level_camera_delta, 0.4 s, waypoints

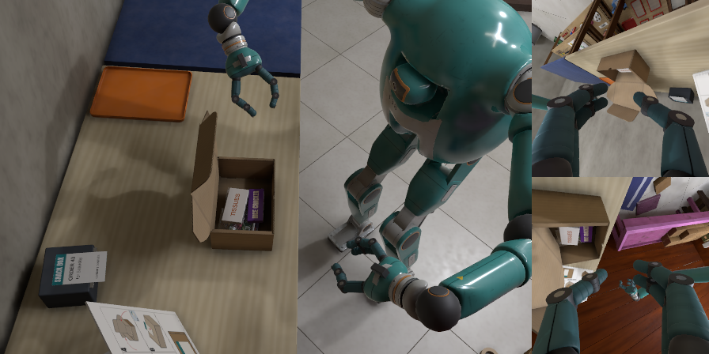R 30 947 901, 44 57 -69, 90 -27 34, 36, tips 0 -27 145, 12 26 146, -12 26 147. L 205 948 485, -49 56 67, -66 25 -71, 35, tips 0 27 145, 12 -25 146, -12 -26 146. Base. Camera 1171, 3 81 59, 100 -4 0

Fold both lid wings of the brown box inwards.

R500500500500500500500t500500500i500501500m500500500 L500500500500500500501t500500500i500500500m500500500 B532566406
